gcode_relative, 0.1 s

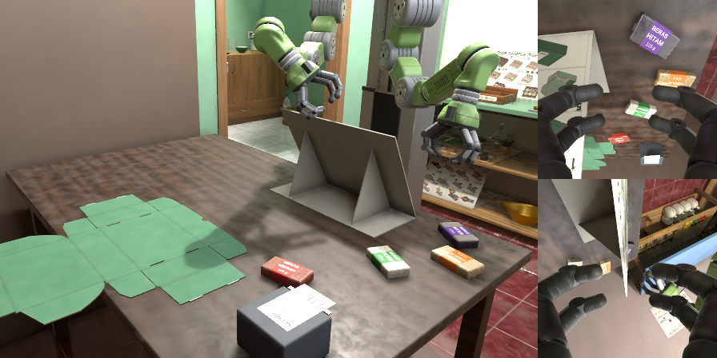R 439 242 304, -45 53 -72, -88 -10 47, 47, tips 18 -32 131, 18 31 130, -18 31 130, -18 -32 130. L 281 511 200, 26 0 -97, 0 100 0, 47, tips 18 31 130, 18 -32 130, -18 -32 130, -18 32 130. Base. Camera 1243 1147 544, -52 -78 -35, -83 55 2

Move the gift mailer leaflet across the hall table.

T1 G91 G1 X-4.9 Y-0.8 Z-11.1 A0.0 B0.0 C0.0 S47.0
T2 G91 G1 X0.0 Y0.0 Z0.0 A0.0 B0.0 C0.0 S47.5
